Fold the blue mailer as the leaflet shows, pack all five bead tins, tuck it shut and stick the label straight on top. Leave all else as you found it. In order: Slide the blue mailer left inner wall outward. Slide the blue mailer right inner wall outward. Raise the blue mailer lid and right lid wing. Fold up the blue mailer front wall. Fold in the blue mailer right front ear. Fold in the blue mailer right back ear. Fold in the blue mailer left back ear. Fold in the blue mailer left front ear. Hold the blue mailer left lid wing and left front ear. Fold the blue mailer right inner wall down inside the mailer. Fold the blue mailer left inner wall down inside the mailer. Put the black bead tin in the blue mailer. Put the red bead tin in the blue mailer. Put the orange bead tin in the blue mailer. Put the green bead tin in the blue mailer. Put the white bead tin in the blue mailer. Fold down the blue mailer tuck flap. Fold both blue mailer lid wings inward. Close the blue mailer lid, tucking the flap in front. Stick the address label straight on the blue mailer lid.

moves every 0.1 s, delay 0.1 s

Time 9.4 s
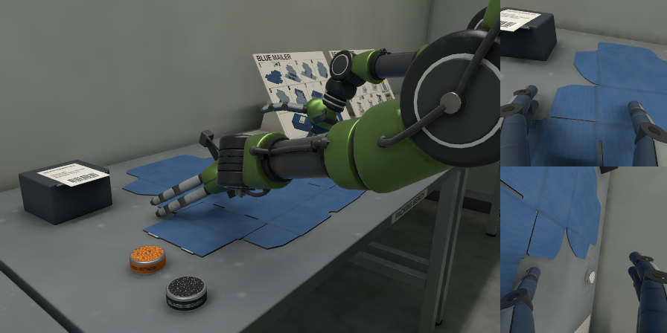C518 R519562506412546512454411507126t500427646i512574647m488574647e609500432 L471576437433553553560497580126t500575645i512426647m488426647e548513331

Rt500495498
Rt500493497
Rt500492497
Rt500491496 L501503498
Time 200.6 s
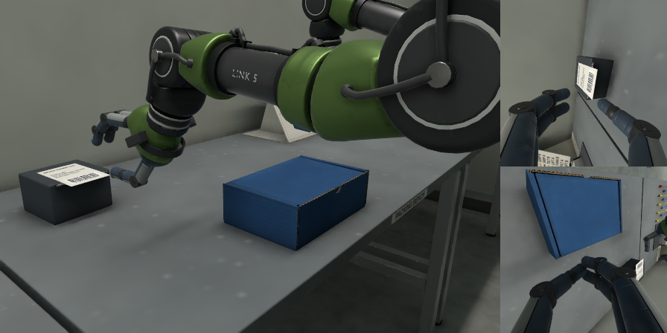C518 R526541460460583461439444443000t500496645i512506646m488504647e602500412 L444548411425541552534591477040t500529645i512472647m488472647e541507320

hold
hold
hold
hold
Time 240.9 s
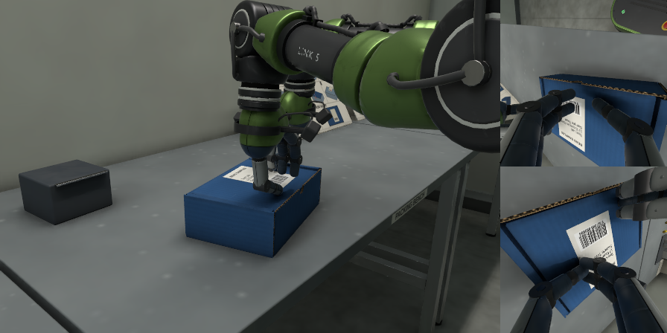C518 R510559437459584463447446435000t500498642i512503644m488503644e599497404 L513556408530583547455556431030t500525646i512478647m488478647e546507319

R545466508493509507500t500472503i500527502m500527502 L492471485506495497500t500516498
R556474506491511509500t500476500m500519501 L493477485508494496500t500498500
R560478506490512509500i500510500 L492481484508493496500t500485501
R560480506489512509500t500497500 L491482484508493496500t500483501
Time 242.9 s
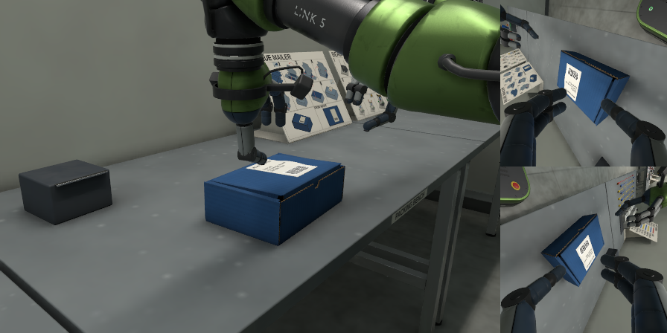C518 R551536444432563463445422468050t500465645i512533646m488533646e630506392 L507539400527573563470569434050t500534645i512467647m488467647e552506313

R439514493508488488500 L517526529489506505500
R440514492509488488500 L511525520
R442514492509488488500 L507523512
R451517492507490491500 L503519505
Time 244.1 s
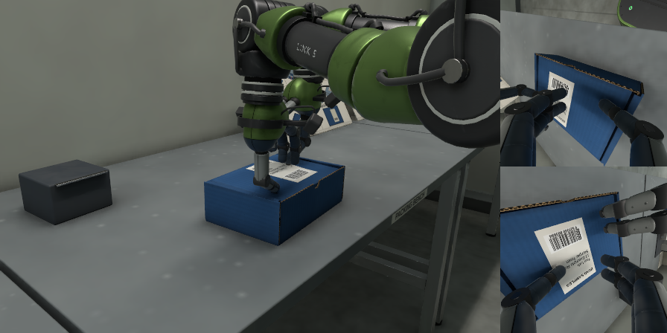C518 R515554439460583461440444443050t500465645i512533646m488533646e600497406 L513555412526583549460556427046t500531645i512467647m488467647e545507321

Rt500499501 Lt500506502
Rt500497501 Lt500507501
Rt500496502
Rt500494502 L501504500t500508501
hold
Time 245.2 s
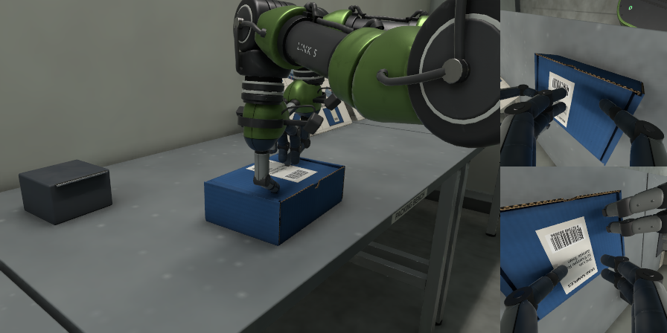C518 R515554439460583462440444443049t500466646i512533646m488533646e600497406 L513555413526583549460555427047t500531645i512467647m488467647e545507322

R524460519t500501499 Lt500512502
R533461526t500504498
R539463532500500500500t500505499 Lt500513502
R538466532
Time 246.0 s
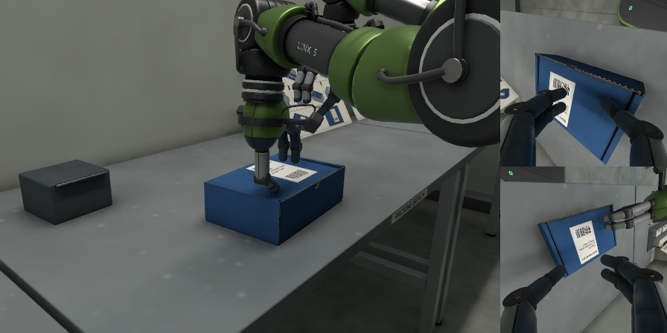C518 R531533453459583462440444443050t500466646i512533646m488533646e606498410 L513555413526583549460555427048t500533646i512467647m488467647e545507322

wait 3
R500500500 Lt500515501
hold
hold
L501500499t500515501
L500493498
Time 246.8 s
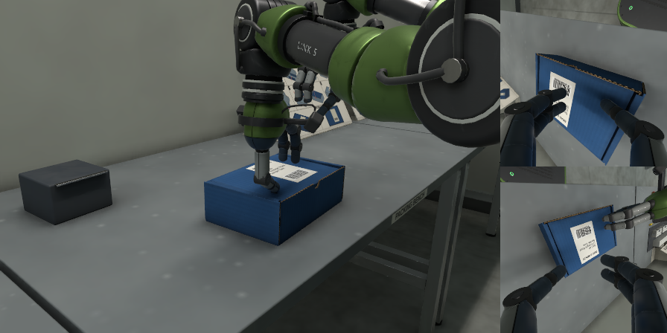C518 R531533453459583462440444443050t500466646i512533646m488533646e606498410 L514555413526583549460556427049t500533645i512467647m488467647e545507322

L494479492503498498500t500515501
R500499499 L485467485506495497500
L475461475512491495500t500499500
L467462467515488494500t500489499
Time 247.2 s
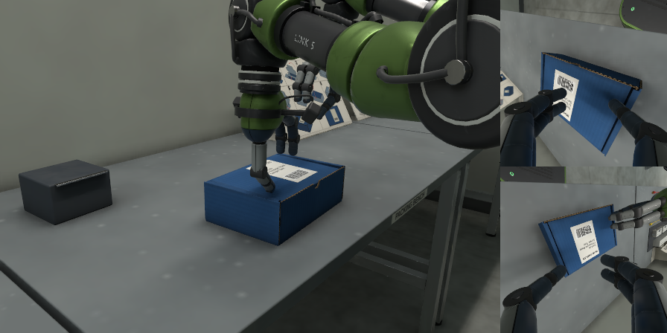C518 R531533454459583461440444443050t500466646i512533646m488533646e606498410 L512550411526581552463558428063t500547647i512467647m488467647e546507320

L462465463517487493500t500488499
L462467464516487494500
L473477475511491496500t500496500
L486488487506495498500t500498500
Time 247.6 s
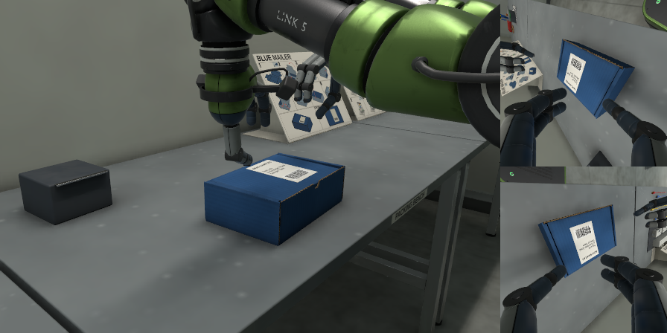C518 R531533453459583462440444443050t500466646i512533646m488533646e606498410 L499537400523568569477573435052t500536646i512467647m488467647e551507315

hold
R501500500
hold
hold
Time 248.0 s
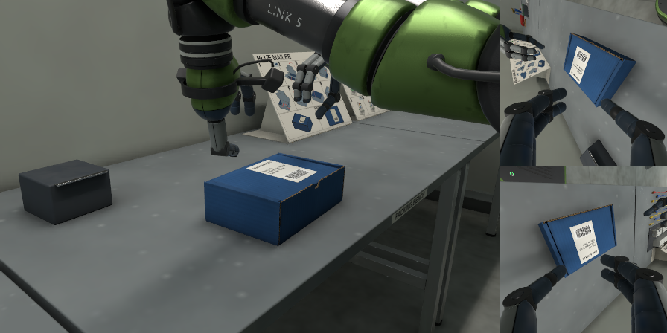C518 R531533453459583461440444443050t500466646i512533646m488533646e606498410 L496534397522564574482577439050t500534646i512467647m488467647e552506315

hold
hold
hold
hold
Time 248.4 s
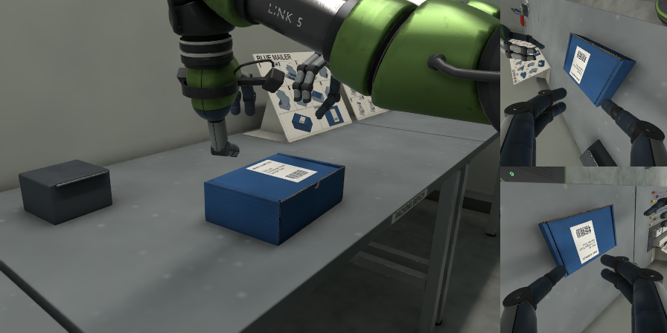C518 R531533453459583462440444443050t500466646i512533646m488533646e606498410 L496534397521564574482577438050t500534646i512467647m488467647e552506315

hold
hold
hold
hold
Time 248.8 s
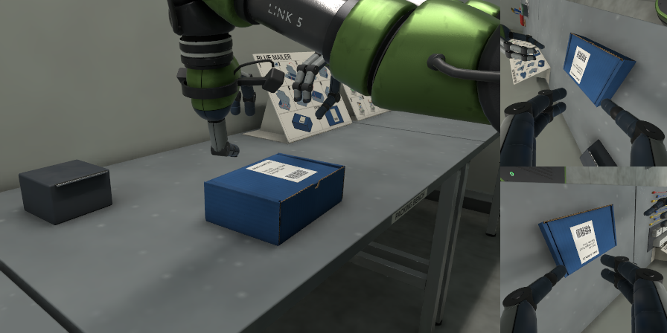C518 R531533453459583462440444443050t500466646i512533646m488533646e606498410 L496534397521564574482577438050t500534646i512467647m488467647e552506315

done
